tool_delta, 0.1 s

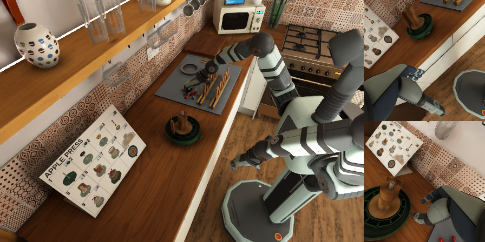R 33 746 830, -9 95 -30, -98 -3 19, 15, tips 13 20 104, 13 59 106, 6 36 62, -8 34 55. L 269 781 428, 40 92 -2, 84 -37 -40, 81, tips 13 10 103, 18 -89 104, 3 -89 105, -11 -90 102. Base. Camera 941, -1 75 66, 100 1 0

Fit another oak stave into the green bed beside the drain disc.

R453468493497501506499t500500500i500500500m500500500r500500500 L500500500500500500500 B500500500
